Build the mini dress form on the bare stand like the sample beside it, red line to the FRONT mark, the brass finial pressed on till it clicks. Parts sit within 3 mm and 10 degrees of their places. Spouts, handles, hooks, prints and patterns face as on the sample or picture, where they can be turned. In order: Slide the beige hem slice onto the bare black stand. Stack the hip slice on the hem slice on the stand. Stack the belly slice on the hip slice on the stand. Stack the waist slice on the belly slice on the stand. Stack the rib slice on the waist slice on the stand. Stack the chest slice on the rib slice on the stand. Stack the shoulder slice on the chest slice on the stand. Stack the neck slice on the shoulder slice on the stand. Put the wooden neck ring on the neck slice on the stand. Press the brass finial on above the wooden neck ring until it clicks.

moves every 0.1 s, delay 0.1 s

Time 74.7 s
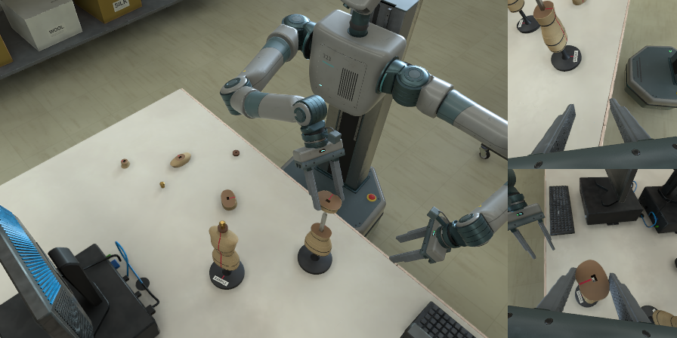C551 R553750425525581447409500458063e488734520 L610800420450583524544500590067e706737462

R499513500
R499515501
R499518502
R500522502
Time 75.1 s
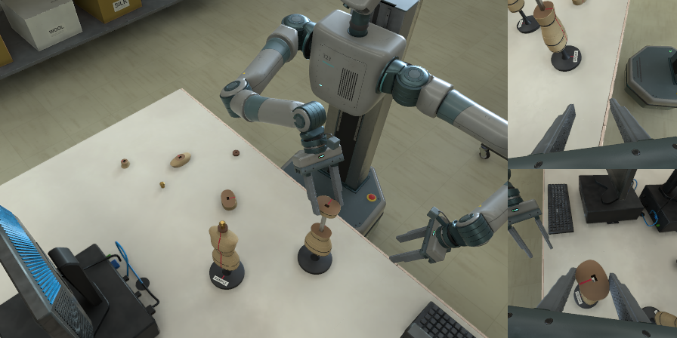C551 R553755425525581446409499458063e487737521 L610800420449583524544500590067e706737462

R500525502
R500534501
R500543501
R500547502
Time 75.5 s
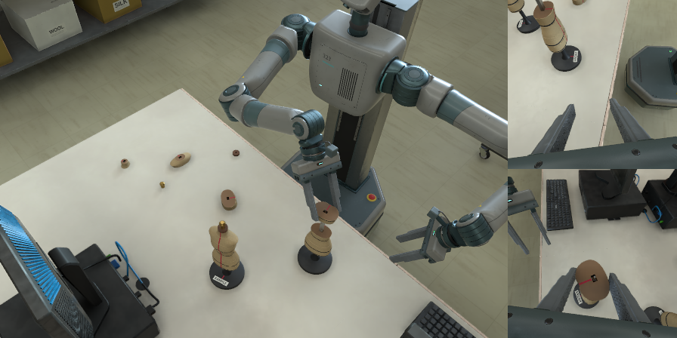C551 R553764425525581446409499458063e486744522 L610800420449583524544500590067e706737462

R500545502
R500535502
R500524502
R500513502
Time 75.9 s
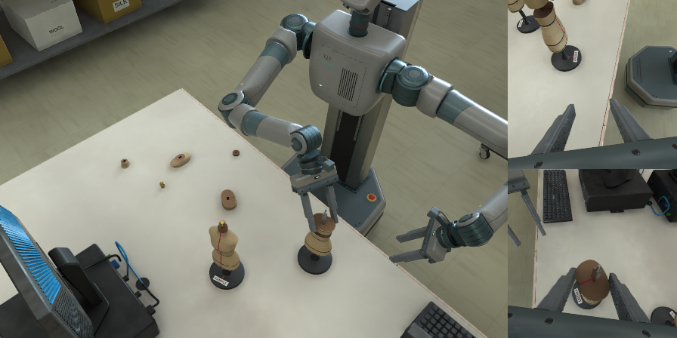C551 R553779425525581446409500458063e485752523 L610800420450583524544500590067e706737462

hold
hold
hold
R500500501500500500521
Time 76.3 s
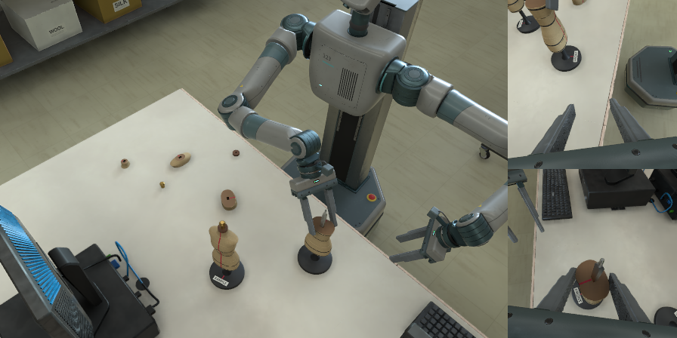C551 R553781425525581446409500458063e485753524 L610800420449583524544500590067e706737462

hold
hold
hold
R498493505e501502500
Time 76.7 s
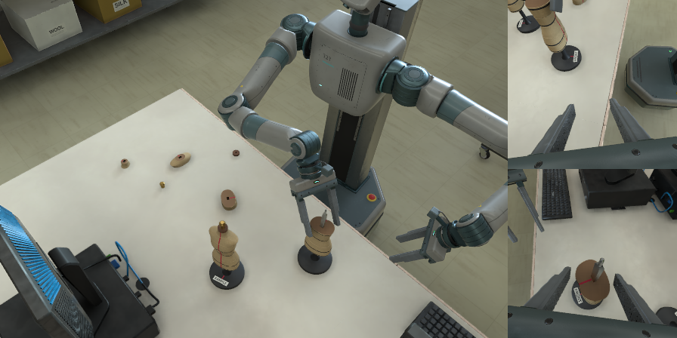C551 R553781425525581446409500458084e485753524 L610800420450583525544500590067e706737462

R495483512e496497502
R489474522500500500494e485491508
R480468533e475488514
R469475541500501500500
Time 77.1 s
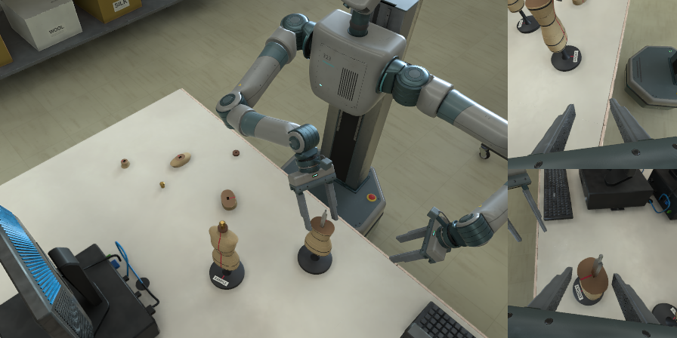C551 R550775430525581446409499458078e481751526 L610800420449583525544500590067e706737462

R460491546500502500500
R454507547500503500500
R451518546500504500500
R449523546500504500500
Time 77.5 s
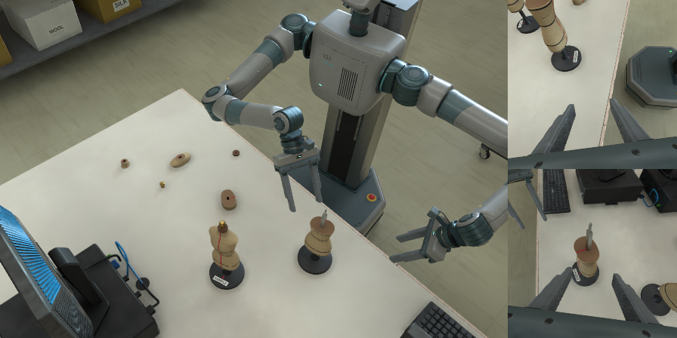C551 R536774444523580445408499460078e467754537 L610800420449583525544500590067e706737462

R449525546500504500500
R449526546500504499500
R449526545500504499500
R449526545500504500500
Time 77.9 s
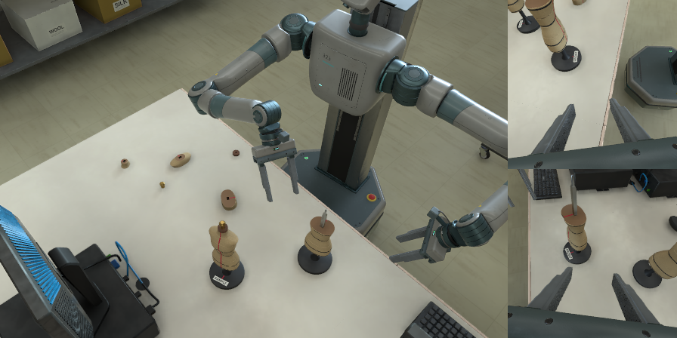C551 R520782458521580443406500465078e454762554 L610800420449583524544500590067e706737462

R449526545500504500500
R449526545501504500500
R449526545501505500500
R449525545500505500500
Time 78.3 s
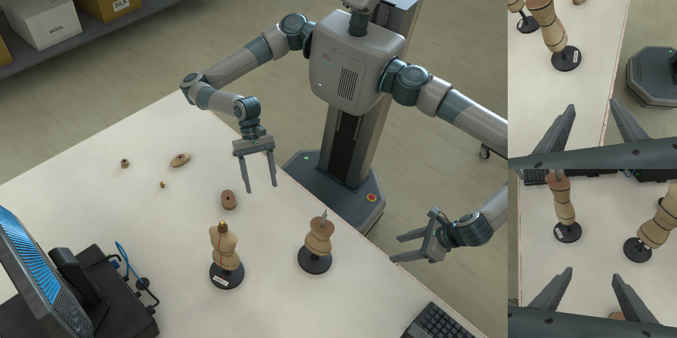C551 R503791471518580443405500469078e444768574 L610800420449583524544500590067e706737462

R449525546500505500500
R449526545500504500500
R450528544500504500500
R454533535500504500500
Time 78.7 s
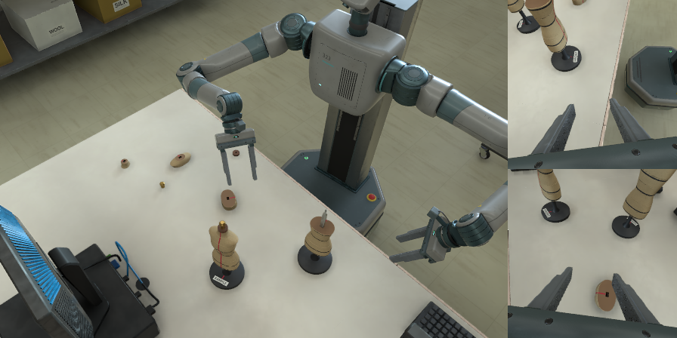C551 R487800485515580442403500474078e439772597 L610800420449583524544500590067e706737462

R462541521500504500500
R474544506
R486539495
R495527492
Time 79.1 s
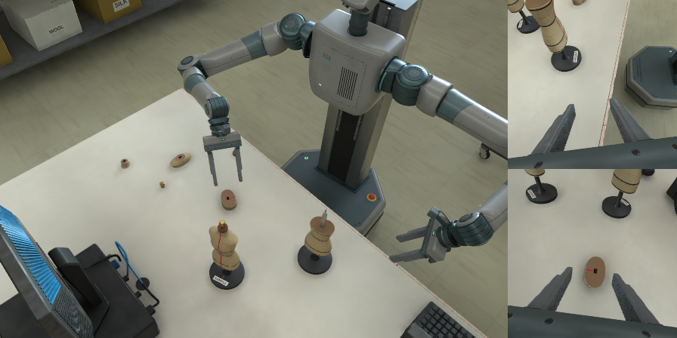C551 R477813489514580441403500477078e439777607 L610800420449583524544500590067e706737462

R499514494
hold
hold
hold
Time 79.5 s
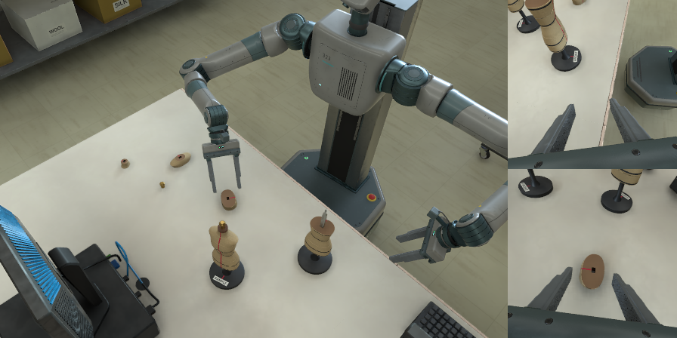C551 R476816488513580441403500478078e440779606 L610800420450583524544500590067e705737462

L500498501
R500500500
R501506496499501500500
R502512490
R503517487
R503519486500501500500
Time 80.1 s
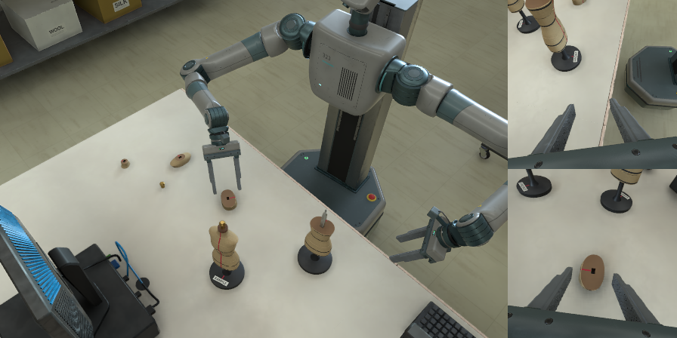C551 R477820485513579441402500478078e441781604 L610800420449583524544500590067e706737462

R503517487e505507487
R502514490
R502508494
hold
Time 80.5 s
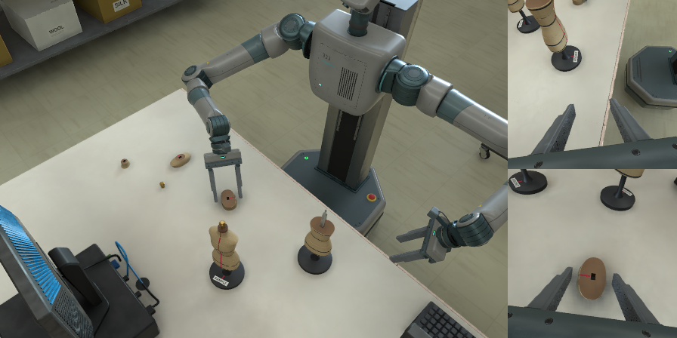C551 R478825481513579441402500479078e443783601 L610800420449583524544500590067e705737462

R500502500
hold
hold
R500499501
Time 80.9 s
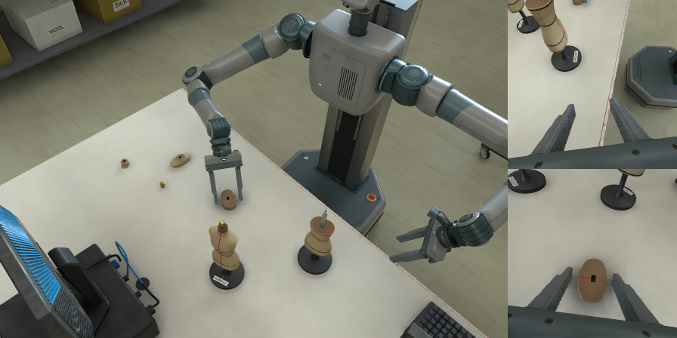C551 R478825481513579441402500479078e443784601 L610800420449583524544500590067e706737462

R500499501500500500464
hold
hold
hold
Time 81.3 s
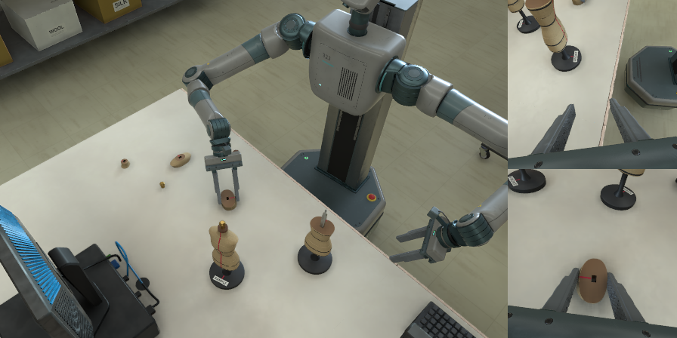C551 R478825481513580441402500479054e443784601 L610800420449583524544500590067e706737462

R500492501
R500480501
R505464498500498500500
R513451494500495500500
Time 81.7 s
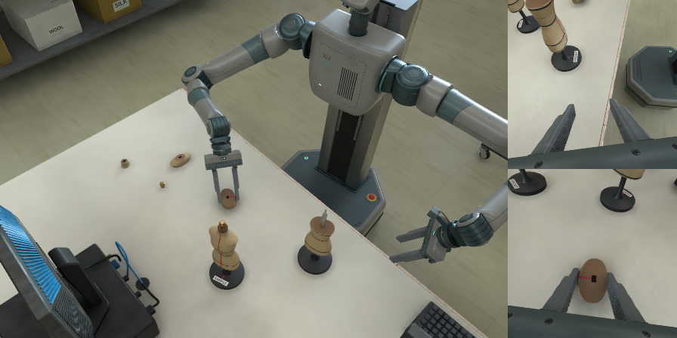C551 R478821481513580441402500479053e442782600 L610800420450583524544500590067e706737462

R525445487500490500500
R537446481500485500500
R546449476500480500500
R550451474499478500500
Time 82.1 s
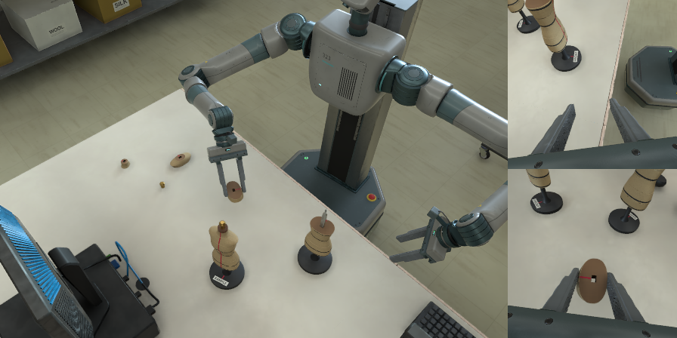C551 R490802474523580444407500462053e441774588 L610800420450583524544500590067e706737462

R551452474499476500500
R551452474499476500500
R551452474500476500500
R552452474500476500500
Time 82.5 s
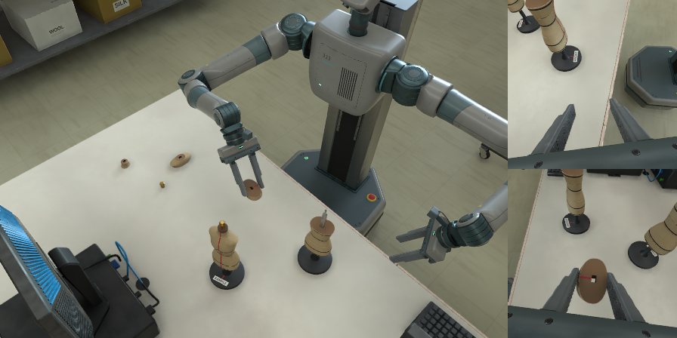C551 R504789466535580451419499442053e445766571 L610800420450583524544500590067e706737462

R552452474499477500500
R552452475499477500500
R551452475499480499500
R550452474499485499500
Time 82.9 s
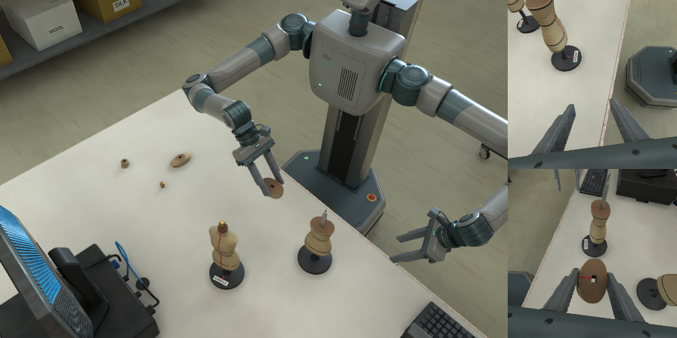C551 R521774458546580461436499423053e453756553 L610800420450583524544500590067e706737462

R549452473
R548452473499496500500
R547453473
R546455474
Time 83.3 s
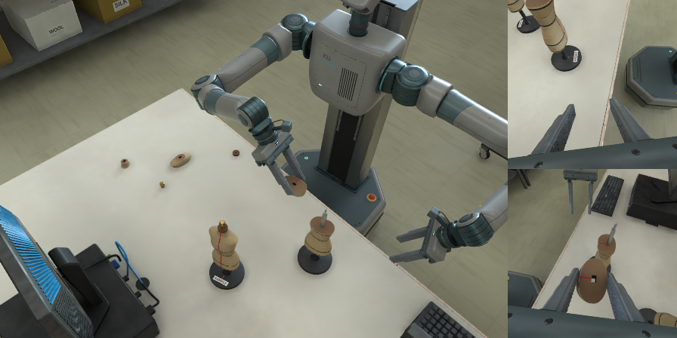C551 R537759449549579465442499418053e464744538 L610800420450583524544500590067e706737462

R540460477
R532468482
R521477488
R511487494
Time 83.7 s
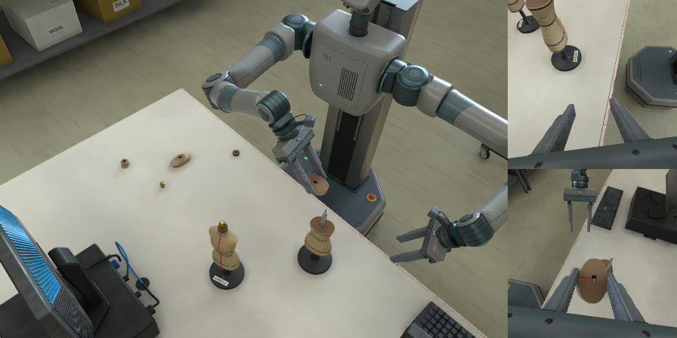C551 R548748442549579464442499418053e474735529 L610800420449583524544500590067e706737462

hold
hold
hold
R504500490
R507501479
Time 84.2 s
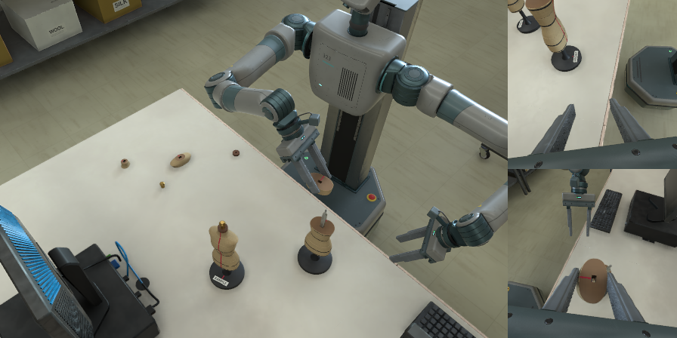C551 R549747440549579464442499419053e475734528 L610800420450583524544500590067e706737462

R510502467
R510502462
R508503467
R506504476
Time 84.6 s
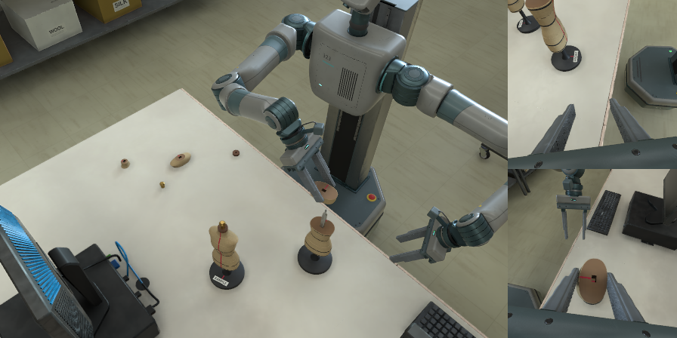C551 R553748429550579465442500418053e485731522 L610800420450583524544500590067e706737462

R503507486
R502509493
R501511497500500500500
R501513500
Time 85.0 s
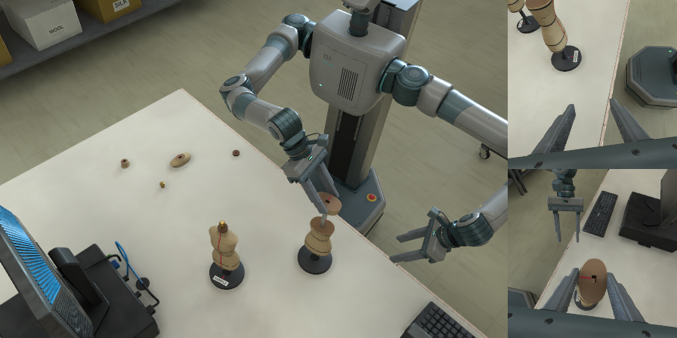C551 R554751425549579464442499418053e488732521 L610800420450583524544500590067e706737462

R500514501
R500516502
R499517502
R499520502
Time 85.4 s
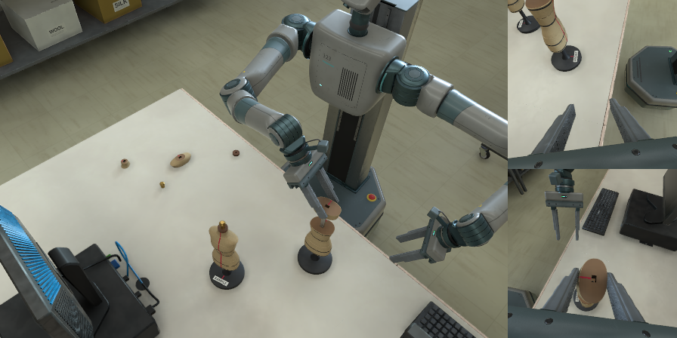C551 R554756425549579465442499418053e487735521 L610800420449583524544500590067e706737462

R500526502
R500531502
R500535501
R500536501
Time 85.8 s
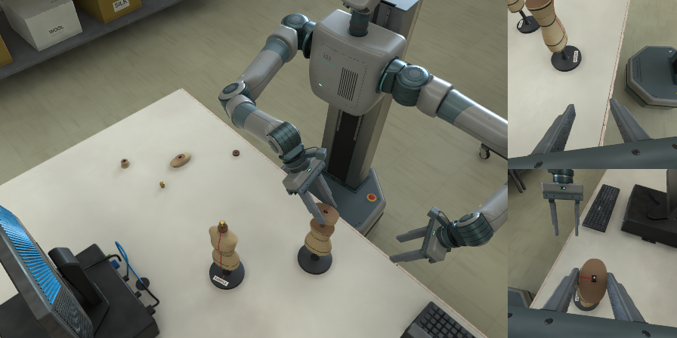C551 R554765425549579465442499418053e486741522 L610800420449583524544500590067e706737462

R500530501
R500522501
R500512502
hold
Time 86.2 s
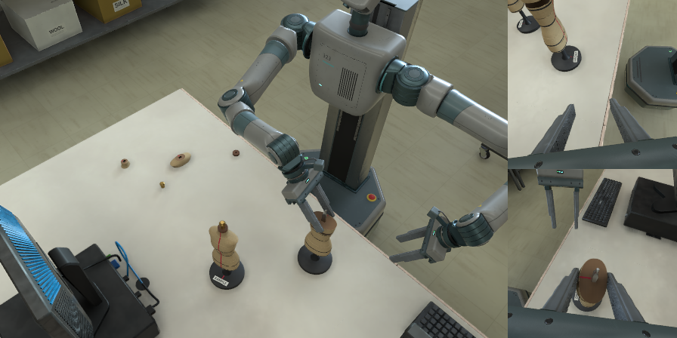C551 R554774425549579465442500418053e485747522 L610800420449583524544500590067e706737462

hold
hold
R500499501500500500522
hold
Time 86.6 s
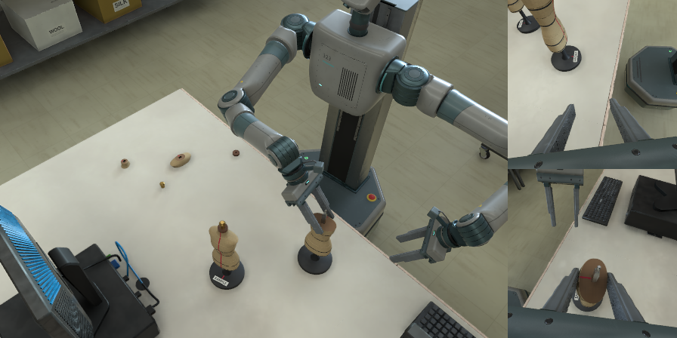C551 R554775425549579465442500418071e485747523 L610800420449583524544500590067e706737462

hold
hold
R499497503
R493488507
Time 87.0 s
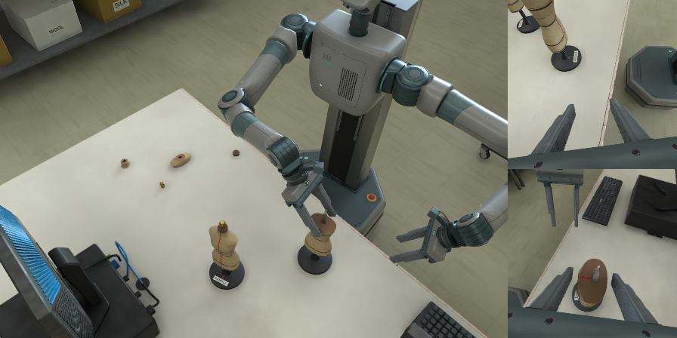C551 R554775425549579465442500418075e485747522 L610800420449583524544500590067e706737462

R485477512500500500539
R473469522
R462468532
R453480541500501500500
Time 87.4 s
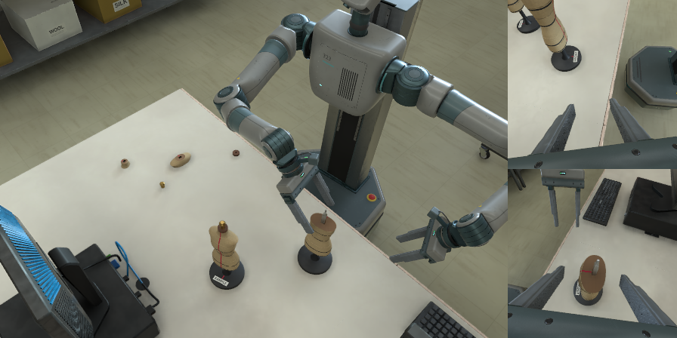C551 R545766432549579464442499419114e479744526 L610800420449583525544500590067e706737462

R448495547500501500500e454513538
R446508549500502500500
R445515550
R445518551501502500500
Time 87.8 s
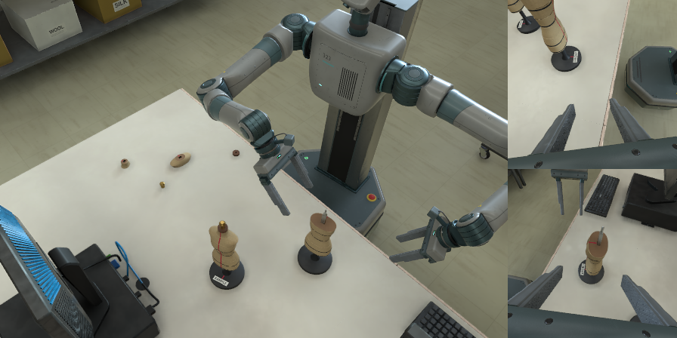C551 R530767445548579463440499420114e463748540 L610800420449583524544500590067e706737462

R445519551501502500500
R445519551501503500500
R446519551501503500500
R446518551500503500500
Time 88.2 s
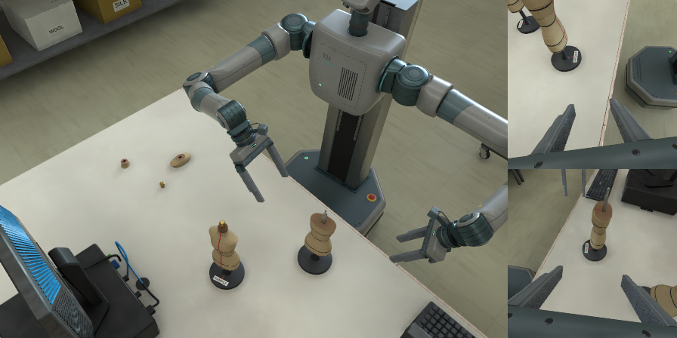C551 R510774462547579461437499422114e450755558 L610800420449583525544500590067e706737462

R446519551500503500500
R445519551500503500500
R445518550501503500500
R445518550
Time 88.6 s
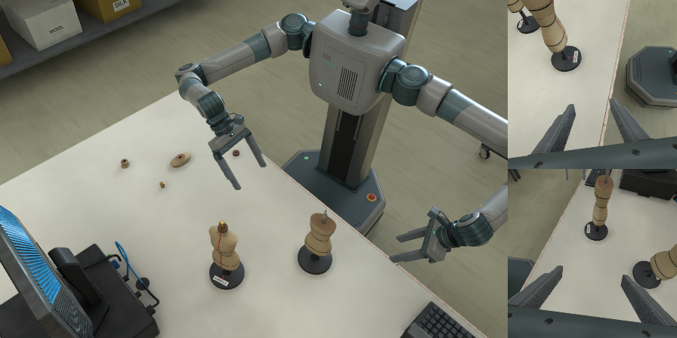C551 R492780478546579460435499424114e440760578 L610800420449583524544500590067e706737462

R445518550501502500500
R446519550501503500500
R446519551
R446518551500503500500
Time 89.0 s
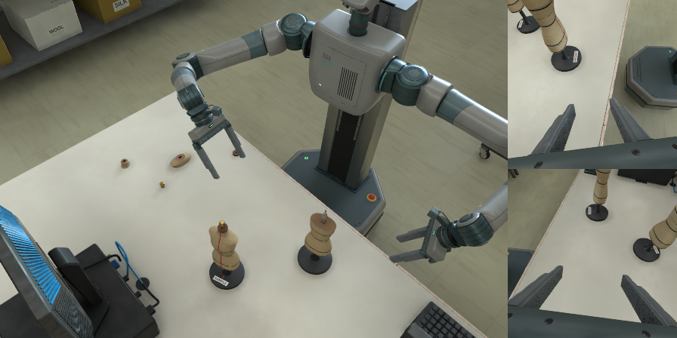C551 R474787493545579459433500426114e436763598 L610800420449583524544500590067e706737462

R445518551500503500500
R445518550500503500500
R445518550501503500500
R445519550501503500500
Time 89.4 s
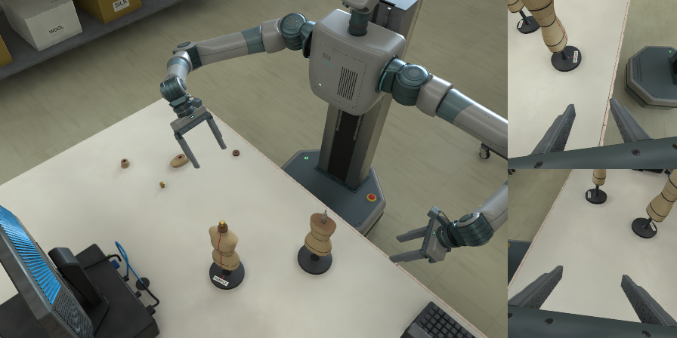C551 R458792507544579457430500428114e434763617 L610800420449583524544500590067e706737462

R445519550501503501500
R445518550500503501500
R445518550500503501500
R445518550500503500500
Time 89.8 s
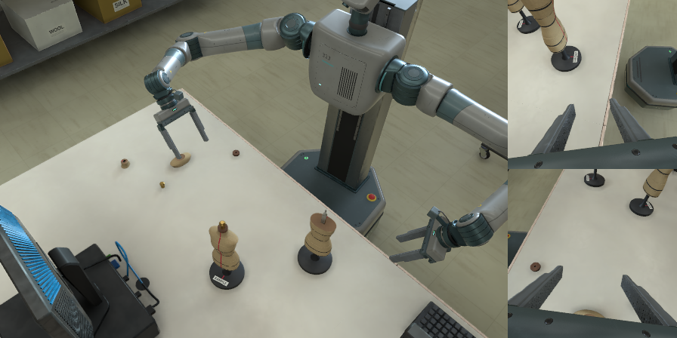C551 R440798522542580456428500431114e435762632 L610800420449583524544500590067e706737462

R447521548500503500500
R456531539500503500500
R468540527
R484541512
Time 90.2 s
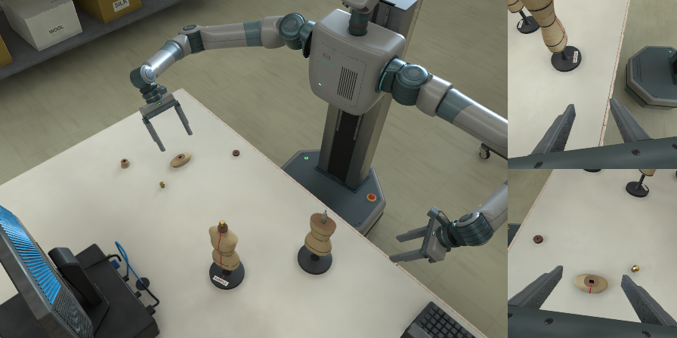C551 R424809536541579455426500433114e437762641 L610800420450583524544500590067e705737462

R497535501
R503522497
hold
hold
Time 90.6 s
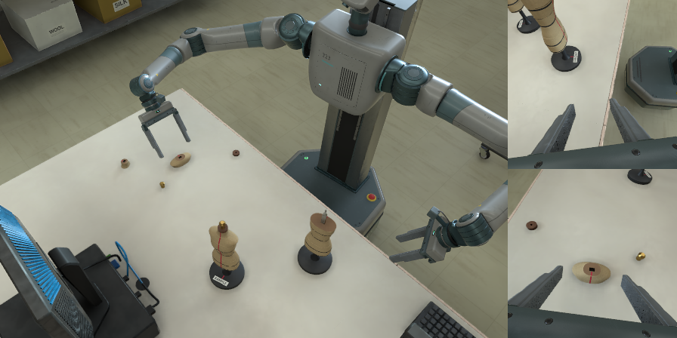C551 R424816535540579455426500433114e438766640 L610800420450583524544500590067e705737462

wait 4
R501499500
hold
hold
R500500500
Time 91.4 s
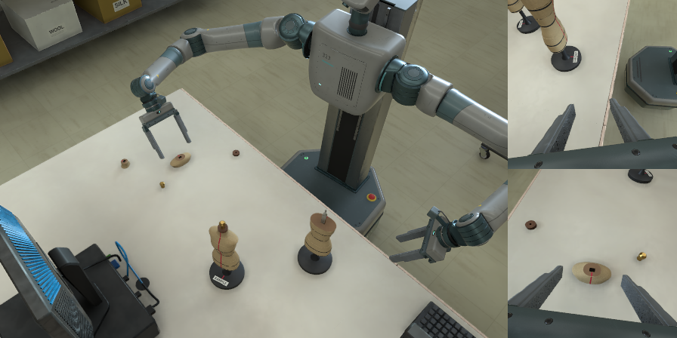C551 R425817535540580455426500433114e438766640 L610800420450583524544500590067e705737462

hold
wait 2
R504506497
R507512493
R510518490
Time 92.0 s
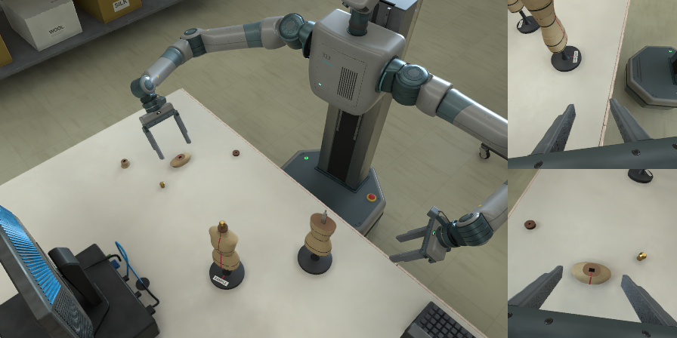C551 R426819534540580455426500433114e438767640 L610800420450583524544500590067e705737462

R510519489
R510517490
R508514492
R505509495
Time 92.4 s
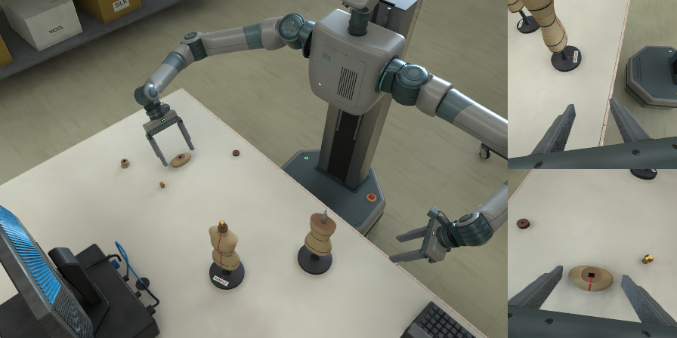C551 R429825530540580455426500433114e439770637 L610800420450583524544500590067e705737462

hold
R501501500
hold
hold
R500499501500501500464
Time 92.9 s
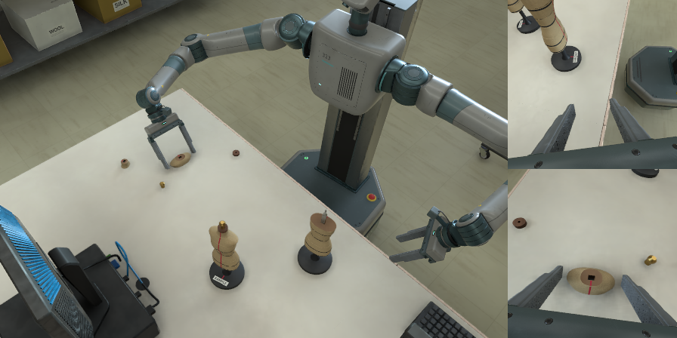C551 R429825530540580455426500433114e439771637 L610800420450583524544500590067e705737462

hold
hold
hold
R501497501
R501486501
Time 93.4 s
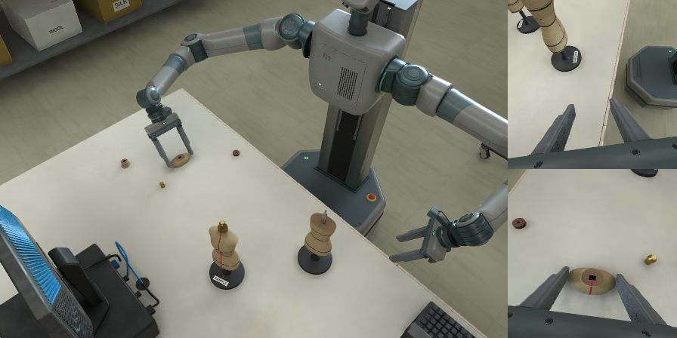C551 R429825530540580455425500434091e439770637 L610800420450583524544500590067e705737462

R502473499
R509458494
R519449487500502500500e493482495
R531448478500505500500
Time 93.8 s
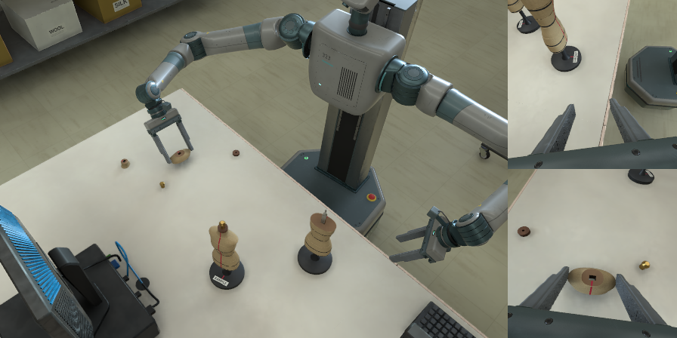C551 R431815528539580454425500434091e438767637 L610800420450583524544500590067e705737462

R540452472500509500500
R545456467500513500500
R547459465500515499500
R548460464499517499500
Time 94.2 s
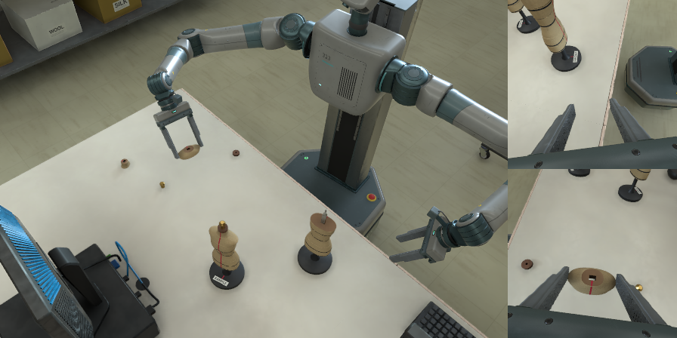C551 R446799517532580450416500446091e436763634 L610800420450583524544500590067e705737462

R549461464499517499500
R549462464499518500500
R550462463499518500500
R550463463499518500500
